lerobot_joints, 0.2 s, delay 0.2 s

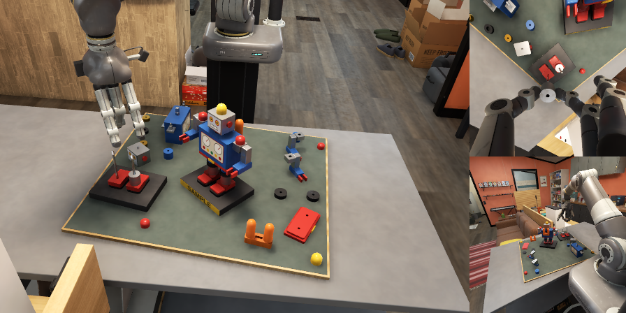R joints 18 47 -8 59 -20 90 -86, 701 -262 248, -1 0 -100, 83 56 -1, 24, tips 0 -25 175, 30 95 177, 0 23 178, -30 105 172. Torso joints 788. Base. Camera 1499 43 752, -80 -1 -60, -4 100 5
{"j1.pos": 18.0, "j2.pos": 46.5, "j3.pos": -8.2, "j4.pos": 59.4, "j5.pos": -20.3, "j6.pos": 89.6, "j7.pos": -85.8, "grip.pos": 16, "thumb_x.pos": 0.0, "thumb_y.pos": -24.6, "thumb_z.pos": 175.3, "index_x.pos": 30.3, "index_y.pos": 94.9, "index_z.pos": 176.6, "middle_x.pos": 0.0, "middle_y.pos": 22.5, "middle_z.pos": 177.6, "ring_x.pos": -30.3, "ring_y.pos": 105.1, "ring_z.pos": 172.1, "t1.pos": 788.1, "forward.pos": 0.0, "left.pos": 0.0, "turn_left.pos": 0.0}

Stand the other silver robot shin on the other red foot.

{"j1.pos": 19.3, "j2.pos": 51.5, "j3.pos": -7.4, "j4.pos": 58.3, "j5.pos": -18.0, "j6.pos": 83.6, "j7.pos": -84.1, "grip.pos": 6, "thumb_x.pos": 0.0, "thumb_y.pos": -12.3, "thumb_z.pos": 170.7, "index_x.pos": 30.3, "index_y.pos": 94.5, "index_z.pos": 176.8, "middle_x.pos": 0.0, "middle_y.pos": 4.5, "middle_z.pos": 171.0, "ring_x.pos": -30.3, "ring_y.pos": 109.1, "ring_z.pos": 169.4, "t1.pos": 788.1, "forward.pos": 0.0, "left.pos": 0.0, "turn_left.pos": 0.0}
